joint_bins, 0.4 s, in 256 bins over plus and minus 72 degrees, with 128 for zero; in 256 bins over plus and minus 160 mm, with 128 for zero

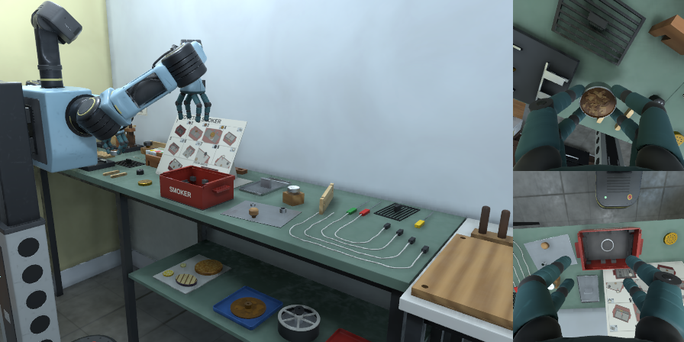R joints -44 134 68 102 -58 96 142, 432 -195 316, 0 0 -100, 0 100 0, 74, tips 19 -45 131, 19 45 131, -19 45 131, -19 -45 131. L joints 108 70 -119 85 -83 78 -48, 487 448 92, 1 0 -100, 50 -87 0, 34, tips 19 24 130, 19 -26 131, -19 -25 131, -19 24 131. Torso joints 710. Base. Camera -471 -1291 502, 72 64 -26, 67 -75 1

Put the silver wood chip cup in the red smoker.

128 128 128 128 128 128 128 170 128 128 128 128 128 128 128 128 128 128 128 128 132 128 132 128 128 135 128 45 128 127 127 128 129 128 128 128 128 128 127 128 128 128 128 128
